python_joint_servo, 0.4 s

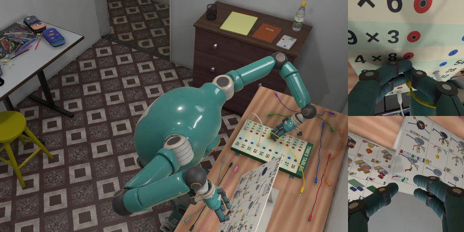R joints 149 131 -79 123 117 -94 -90, 367 -398 1080, 46 21 -86, -49 87 -5, 22, tips 0 -20 145, 12 19 147, -12 19 147. L joints 120 85 -108 103 -49 82 -59, 386 281 808, -52 -25 -82, 9 -97 24, 0, tips 0 5 145, 12 1 144, -12 -6 143. Torso joints 358. Base. Camera 491 -1016 2193, -33 61 -72, 88 48 0
right.servo_j([2.608, 2.285, -1.377, 2.151, 2.034, -1.636, -1.568])
right.gripper.move(0.022)
right.move_thumb(0.000, -0.020, 0.145)
right.move_index(0.012, 0.019, 0.147)
right.move_middle(-0.012, 0.019, 0.147)
left.servo_j([2.087, 1.479, -1.880, 1.796, -0.854, 1.429, -1.025])
left.gripper.move(0.000)
left.move_thumb(0.000, 0.005, 0.145)
left.move_index(0.012, 0.001, 0.144)
left.move_middle(-0.012, -0.006, 0.143)
torso.move(0.358)
base.move(0.000, 0.000, 0.000)

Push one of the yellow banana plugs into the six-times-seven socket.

right.servo_j([2.610, 2.282, -1.373, 2.148, 2.035, -1.639, -1.566])
right.move_thumb(0.000, -0.020, 0.146)
left.servo_j([2.118, 1.482, -1.911, 1.800, -0.846, 1.426, -1.029])
left.gripper.move(0.021)
left.move_thumb(0.000, 0.020, 0.146)
left.move_index(0.012, -0.020, 0.147)
left.move_middle(-0.012, -0.019, 0.147)
